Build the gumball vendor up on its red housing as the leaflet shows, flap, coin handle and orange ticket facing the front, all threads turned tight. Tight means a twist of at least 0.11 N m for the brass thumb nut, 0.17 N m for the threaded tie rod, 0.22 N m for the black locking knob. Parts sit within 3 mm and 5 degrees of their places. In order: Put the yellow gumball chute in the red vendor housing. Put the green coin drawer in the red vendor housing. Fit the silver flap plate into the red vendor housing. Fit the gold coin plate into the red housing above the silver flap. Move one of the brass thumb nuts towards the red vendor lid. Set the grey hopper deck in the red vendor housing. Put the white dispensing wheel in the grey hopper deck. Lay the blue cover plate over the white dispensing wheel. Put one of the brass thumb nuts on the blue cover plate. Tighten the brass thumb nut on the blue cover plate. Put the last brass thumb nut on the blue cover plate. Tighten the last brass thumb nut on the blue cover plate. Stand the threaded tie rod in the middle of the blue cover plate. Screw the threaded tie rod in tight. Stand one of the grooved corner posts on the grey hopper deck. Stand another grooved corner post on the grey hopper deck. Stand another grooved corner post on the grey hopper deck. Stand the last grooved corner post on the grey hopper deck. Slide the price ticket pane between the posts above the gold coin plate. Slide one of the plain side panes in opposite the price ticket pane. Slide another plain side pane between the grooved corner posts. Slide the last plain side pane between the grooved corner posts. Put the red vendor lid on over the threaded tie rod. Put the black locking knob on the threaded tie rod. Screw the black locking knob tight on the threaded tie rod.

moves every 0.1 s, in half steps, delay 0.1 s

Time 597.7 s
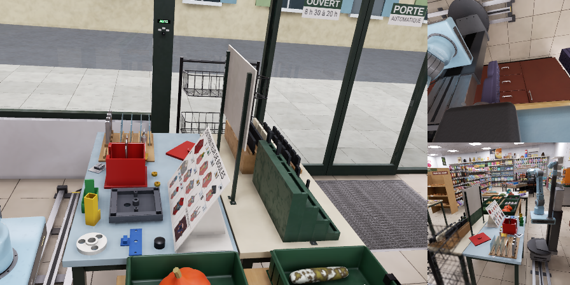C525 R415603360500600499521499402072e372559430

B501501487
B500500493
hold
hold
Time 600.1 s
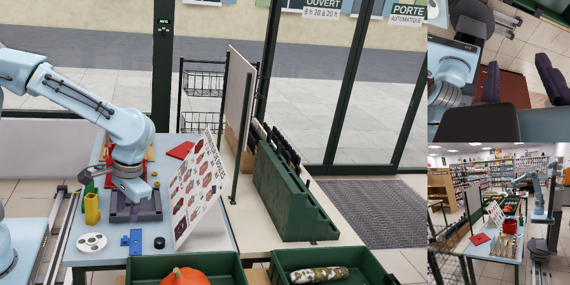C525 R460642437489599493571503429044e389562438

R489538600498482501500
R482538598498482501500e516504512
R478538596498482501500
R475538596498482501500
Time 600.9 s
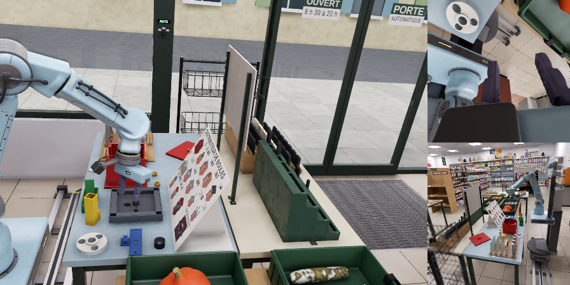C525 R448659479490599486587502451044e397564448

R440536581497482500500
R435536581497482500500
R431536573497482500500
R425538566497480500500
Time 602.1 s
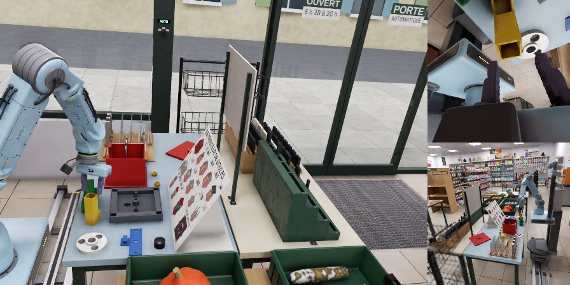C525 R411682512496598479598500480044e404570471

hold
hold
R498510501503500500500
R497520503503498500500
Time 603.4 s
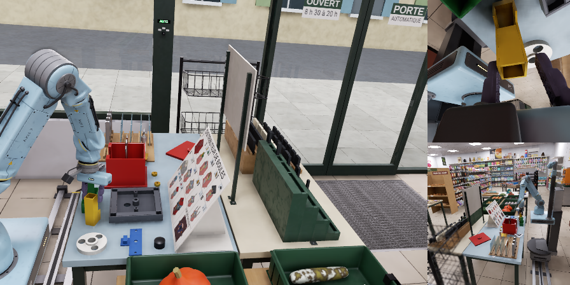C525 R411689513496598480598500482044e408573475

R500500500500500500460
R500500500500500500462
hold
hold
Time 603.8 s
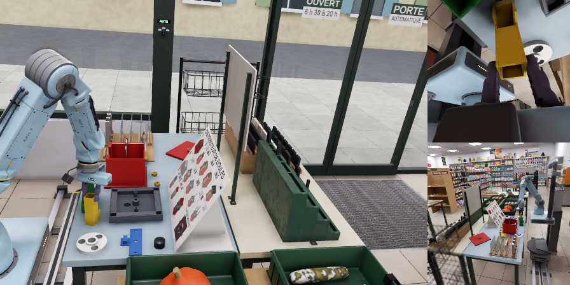C525 R411689513496598480598500482031e408573475

hold
hold
R500480500
R500458500e479480470
R500430500e463470458
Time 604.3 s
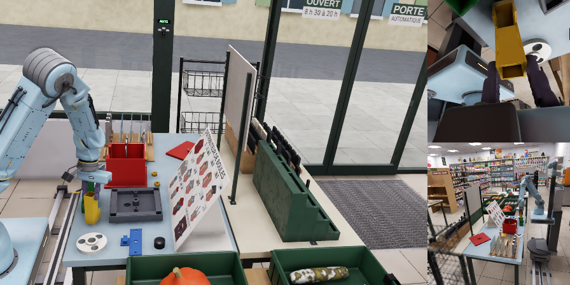C525 R411685513496598481598500482031e406571472

R500410503500496500500
R502398514500488500500
R504398529500478500500
R508412552498460501500
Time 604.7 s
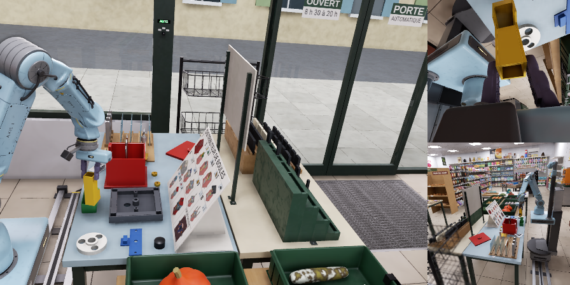C525 R412664516499598481600499491031e394564463

R509428572498444501500
R513454585500436500500
R514472589500432500500
R515484590500432500500
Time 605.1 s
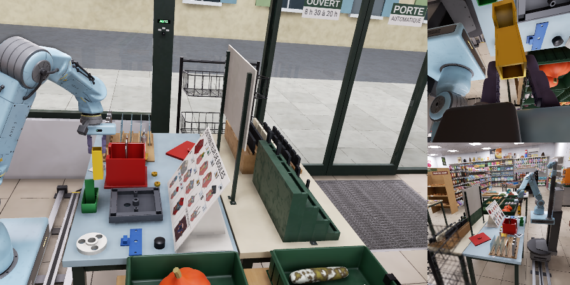C525 R414653530506598481596500529031e396566467

R515486590500432500500
R512486587502432499500
R512486590502432499500
R512486590500432500500
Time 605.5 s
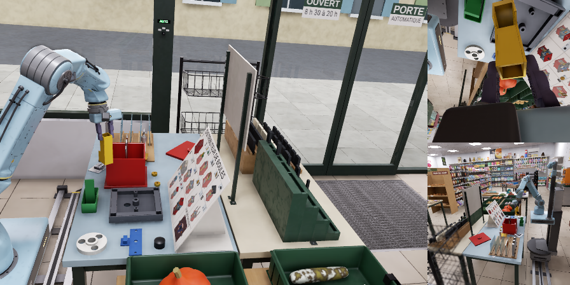C525 R417649552516598487564500577031e405574481

R513486592500432500500
R512486590503432500500
R511486589503432500500
R511486589500432500500e516544555
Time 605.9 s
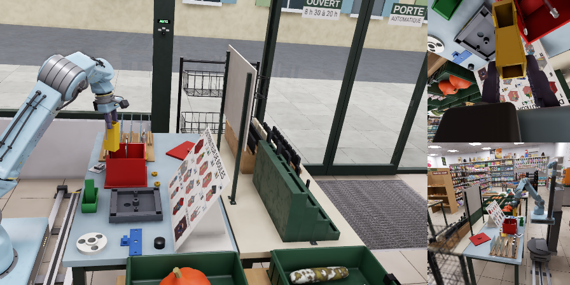C525 R420646572520598497518500598031e408582493

R510494584500438500500
R507524557500458500500
R503556531502476499500
R502576511
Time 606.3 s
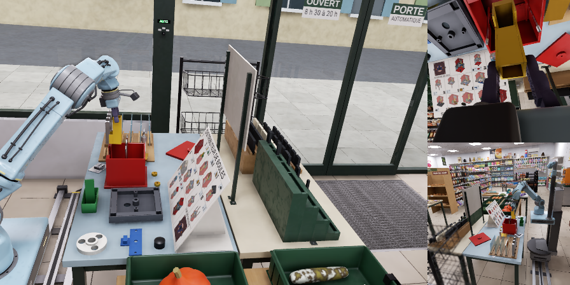C525 R421651585521598503484500599031e411591502

R501580502
R500582500
R500582500
R500580500e525536513
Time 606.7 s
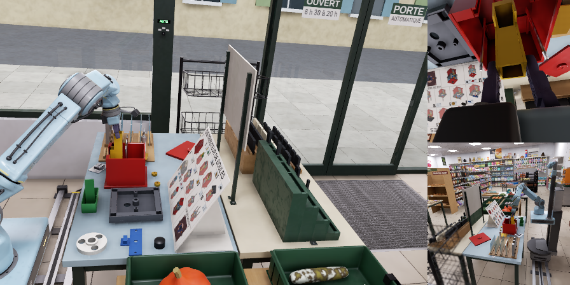C525 R422669585521598503484500599031e415597505

R500574500
R500560500
R500542500
R500520500
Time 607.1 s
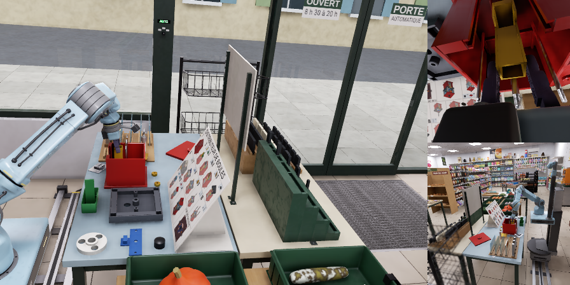C525 R422682585521598503483500599031e419603508

hold
hold
R500500500500498500500
R500502500
R499506498498498501500
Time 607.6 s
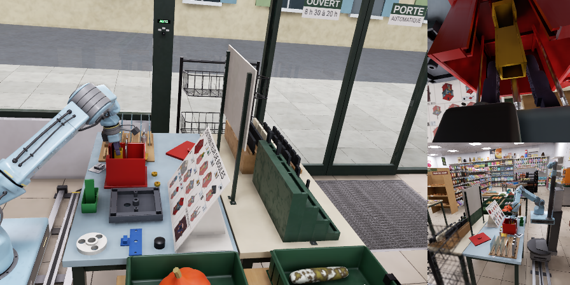C525 R422683585521598504483500598031e419603508

R499508498
R500506500
R501504502
R503504500
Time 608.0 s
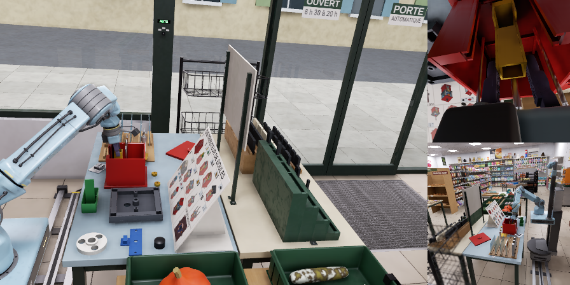C525 R421684585520598503482501598031e419604508

R503504500
R503502500
R503502500
R503504500
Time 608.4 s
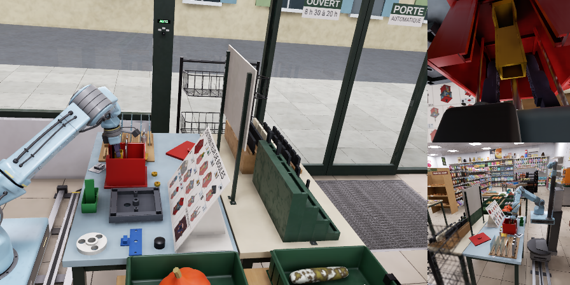C525 R422685585520598503482501598031e420604509

R500506500
R500506500
hold
hold
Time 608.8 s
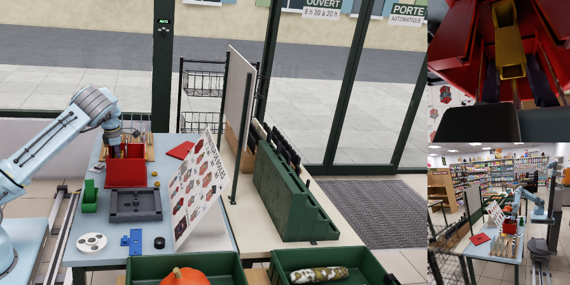C525 R422686585520598503482500598031e420605509

R500502500499498498510
R500502500499498498509
R500500500500500500500
hold
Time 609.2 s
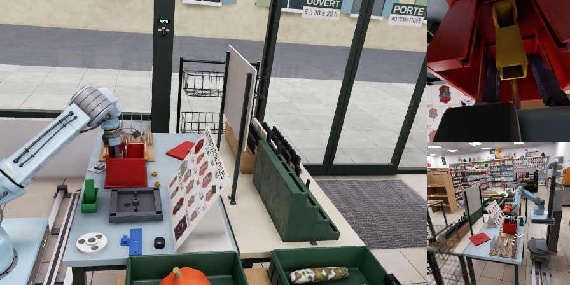C525 R422687585521598503481501598040e420605509

R500498500
R500486497
R502466496
R500438497
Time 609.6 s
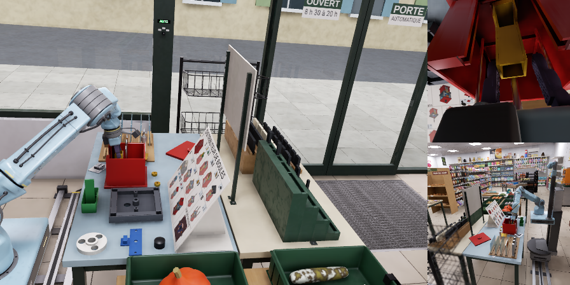C525 R422684585520598503481501598040e419603508

R499418498500504500500
R496406490501518502500e482460476
R491414481501534504500e483462475
R490446474502548506500
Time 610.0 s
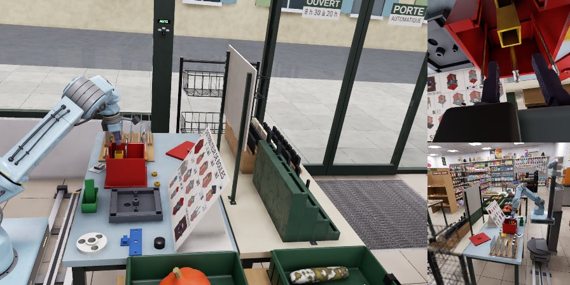C525 R422667583520598502491500600040e415595503

R487476469502560509478
R488500465502566509500
R487510466502566509500
R487514466504566507500
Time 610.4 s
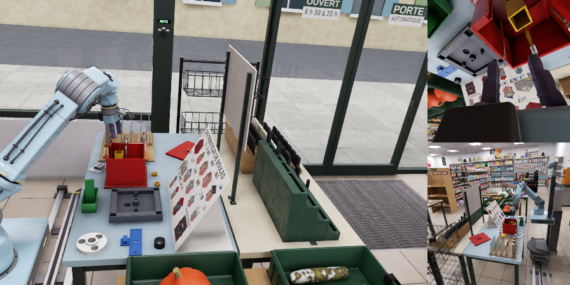C525 R419662576514599497536498593024e414590499

R487514466504566507500e510490478
R485512468505566509500
R488512468507566508500
R488514468507564505500
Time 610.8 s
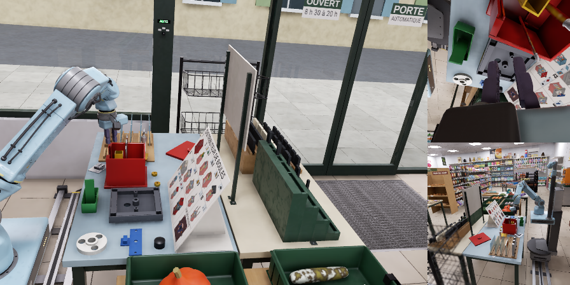C525 R416665570506600496572498569018e416588495

R488514468507566502500
R488512468508566501500
R487512469510566502500
R487514469510566502500
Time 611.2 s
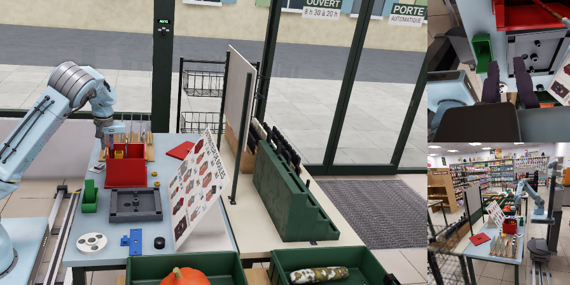C525 R414668563503600500596497526018e414583489

R489514469508566501500
R491512468508566501500e477476477
R491512468509566498500e474476480
R491512468507566496500e464474486
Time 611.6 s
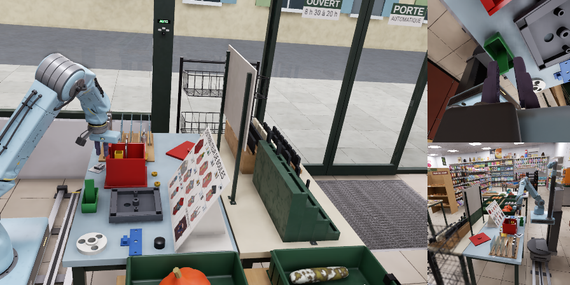C525 R411671555504600507596498471018e407576482

R488512468506566495500
R491512468506566495500
R492514467508566493500
R490512467506566492500
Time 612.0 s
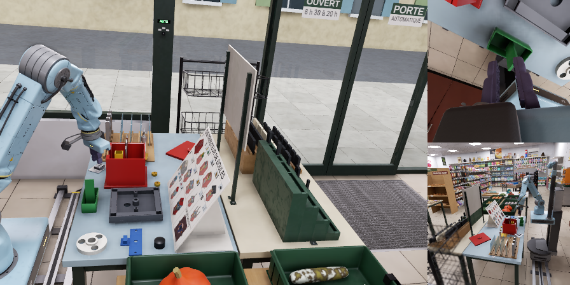C525 R409674548511599509570498428018e398571481

R491512468505566493500
R492518470505560493500
R492526473505552493500
R494532484503532497500
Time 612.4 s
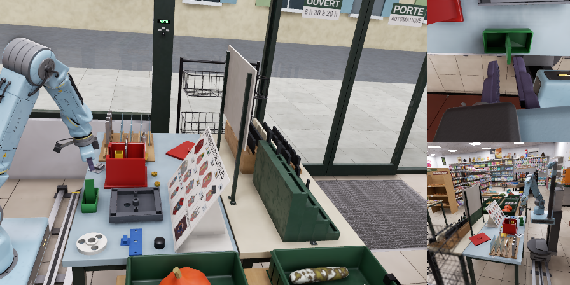C525 R407677542519598506534499406018e391569482

R498532494
R502520499500502500500
hold
hold
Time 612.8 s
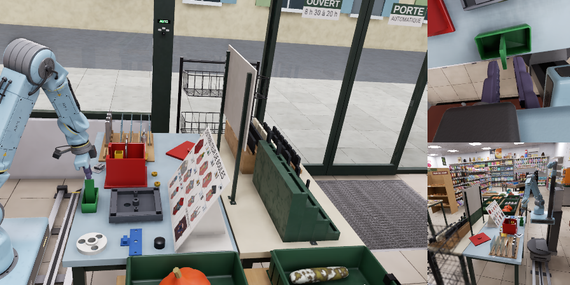C525 R406683540521598505521500402018e390570486

hold
R498510501
R496522501498502501500
R497532500
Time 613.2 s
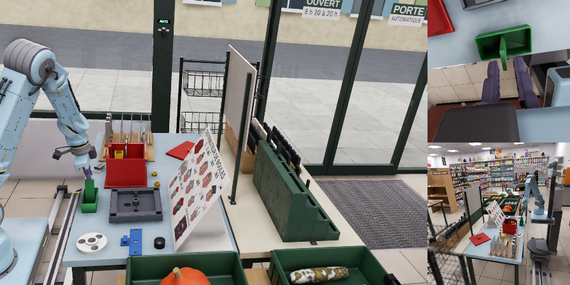C525 R406685540521598504520500402018e391571487

R500532500
R500524497
R500514497
R502506496
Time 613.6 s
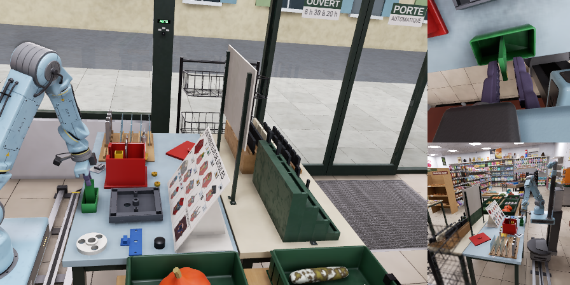C525 R406690540521598504520500402018e391573491

hold
hold
R498498501501500502482
hold
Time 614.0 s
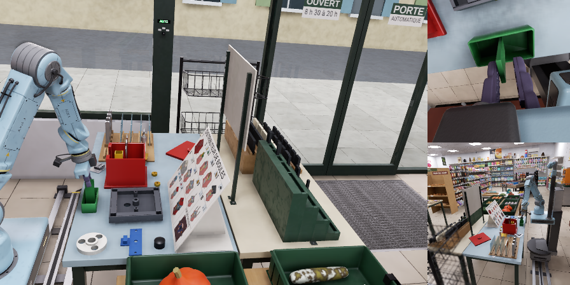C525 R406690540520598504520500402015e392573491

hold
hold
hold
hold
R500482500
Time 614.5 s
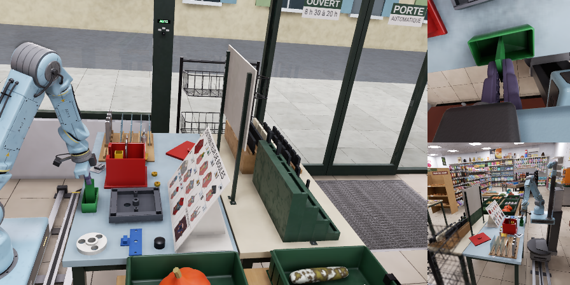C525 R406690540520598504520500402005e392573491

R500458500
R500430500
R500410500
R501396502
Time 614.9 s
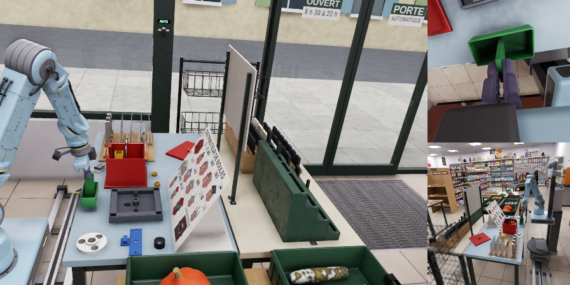C525 R406679540520598504520500402005e388568481

R504392507
R510394521
R520402535
R533418556e518508508
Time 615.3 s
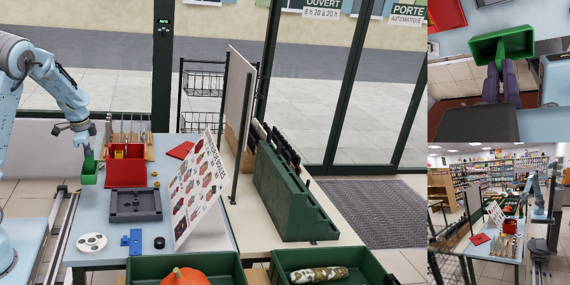C525 R408656542520598504520500402005e383563472

R546436574
R552458584499502498500
R554472593
R556482595502502499500
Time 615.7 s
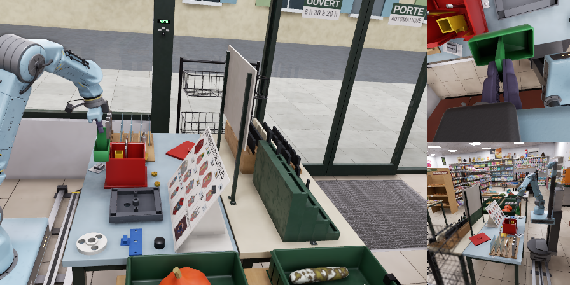C525 R417643559521598503519499402005e392570483

R557484593
R555484590
R552486587
R547490578500502497500
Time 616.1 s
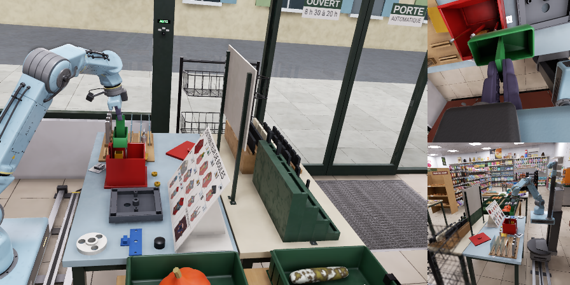C525 R429639578521598503518500402005e399582500

R542496570
R533504556e501560565
R520518533
R508522512
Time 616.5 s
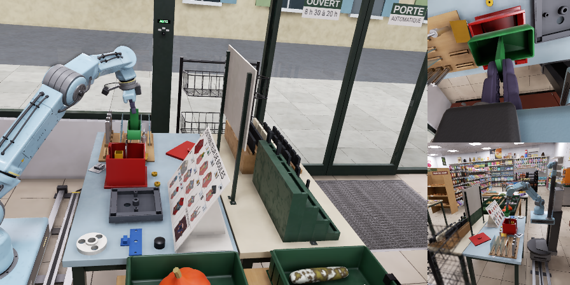C525 R438639592522598503517499401005e401595514

R503514500
hold
hold
hold
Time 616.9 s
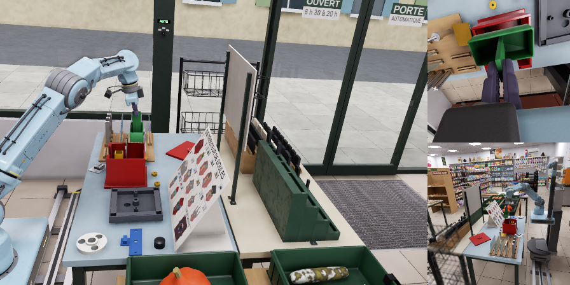C525 R438642593522597503517499401005e401595514

R498516501
R497534503498500501500
R498556501
R500570500
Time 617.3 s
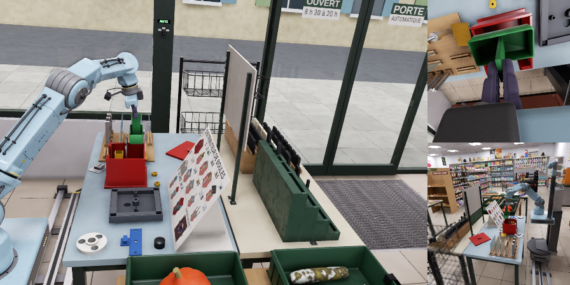C525 R438647593521598503517499401005e402596514

R500580500
R500580500
R502580499
R500582500
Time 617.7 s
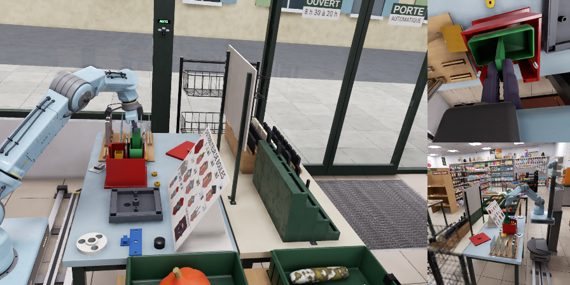C525 R438664593521598503517499402005e405599515

R500578500
R499572498
R502554499
R500536500
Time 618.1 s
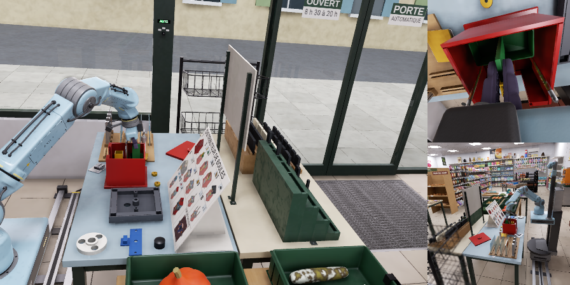C525 R438679593521598503517499402005e407603517

R500518500
hold
hold
hold
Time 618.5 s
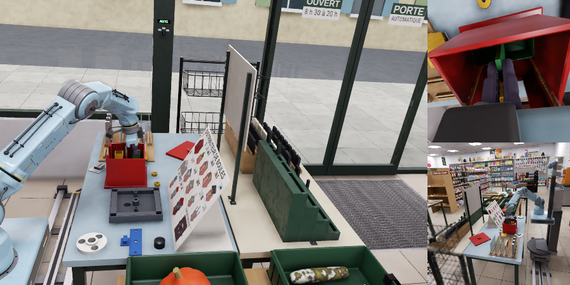C525 R438684593521598503517499402005e407605518

R500500500
R503502500502500499500
R504504502
R503506500
R502508499
R502508499
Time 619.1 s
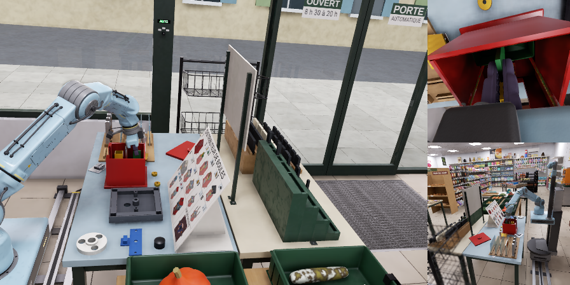C525 R438685593522598503518500402005e408605518

R500508500
R500508500
hold
R500502500
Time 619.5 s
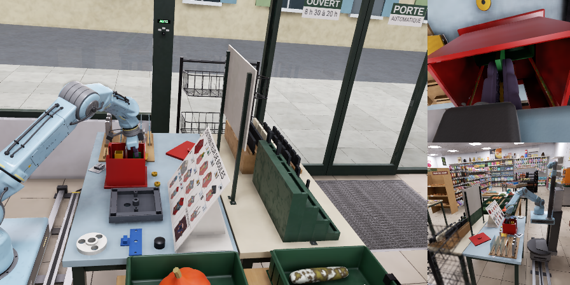C525 R439687593521598503517499402005e408606518

hold
hold
R498500501500500500510
R498500501500500500508
hold
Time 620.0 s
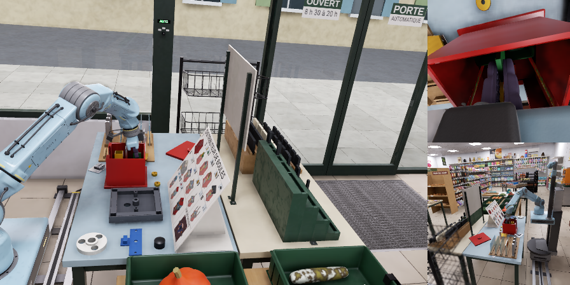C525 R439687593521598503517500402013e408606519

hold
R498492501
R498478504
R498454504e498486491
